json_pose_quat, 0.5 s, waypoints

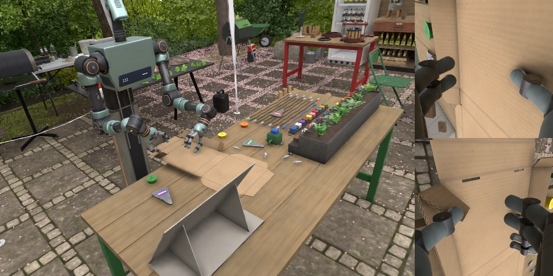R 395 -107 92, -1 59 -81, -1 81 59, 48, tips 0 -33 146, 12 32 147, -12 32 147. L 497 13 46, 3 -75 -66, -2 66 -75, 63, tips 0 40 145, 12 -41 147, -12 -41 146. Base. Camera 1465 -907 832, -59 65 -48, 76 64 -8
{"right": {"position": [0.395, -0.107, 0.092], "rotation": [0.005, 0.007, -0.951, -0.309], "gripper": 0.048, "thumb": [0.000, -0.033, 0.146], "index": [0.012, 0.032, 0.147], "middle": [-0.012, 0.032, 0.147]}, "left": {"position": [0.497, 0.013, 0.046], "rotation": [0.009, -0.014, 0.910, -0.414], "gripper": 0.063, "thumb": [0.000, 0.040, 0.145], "index": [0.012, -0.041, 0.147], "middle": [-0.012, -0.041, 0.146]}, "base": [0.000, 0.000, 0.000]}

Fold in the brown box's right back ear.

{"right": {"position": [0.494, -0.138, 0.103], "rotation": [0.071, -0.259, -0.921, -0.282], "gripper": 0.049, "thumb": [0.000, -0.034, 0.146]}, "left": {"position": [0.496, 0.012, 0.035], "rotation": [0.004, -0.016, 0.910, -0.415], "gripper": 0.089, "thumb": [0.000, 0.065, 0.144]}}
